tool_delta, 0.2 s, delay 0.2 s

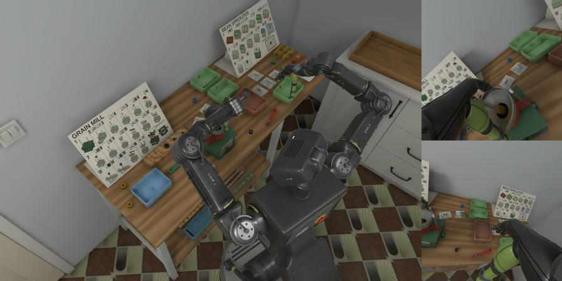R 309 971 987, -23 97 -10, -39 0 92, 96, tips 15 -12 123, 21 106 124, 4 106 125, -13 107 122, -28 104 102. L 13 1111 904, 0 100 0, 74 0 -67, 96, tips 15 12 123, 24 -101 125, 6 -101 125, -10 -40 66, -22 -39 59. Base. Camera 1287, -1 81 59, 100 1 0

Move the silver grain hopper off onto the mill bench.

R500500500500500500500 L500499496500500500486t500472505i499517502m500512501r500500495l501499496 B500500500
